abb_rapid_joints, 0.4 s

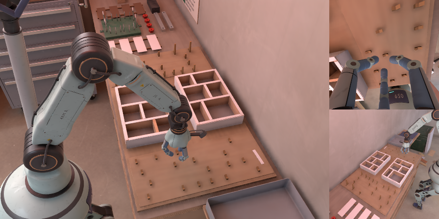R joints 1 19 115 2 37 131, 423 0 93, 1 2 -100, -68 -73 -2, 29, tips 0 -23 147, 20 11 147, -20 11 146. Torso joints 274. Base. Camera 197 -683 1079, 17 67 -72, 97 -25 0
MoveAbsJ [0.7,19.3,115.2,2.2,36.9,130.8], vmax, fine, tool0;
g_MoveTo 29.4;
Set_thumb [0.0,-22.7,146.7];
Set_index [19.6,11.4,146.6];
Set_middle [-19.7,11.4,146.5];
Set_torso [274.3];
Set_base [0.0,0.0,0.0];

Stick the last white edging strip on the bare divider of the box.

MoveAbsJ [9.5,20.9,116.0,2.5,35.1,152.1], vmax, fine, tool0;
Set_thumb [0.0,-22.0,146.1];
Set_index [20.0,11.9,146.4];
Set_middle [-20.1,10.9,146.2];
Set_base [0.1,0.2,0.0];
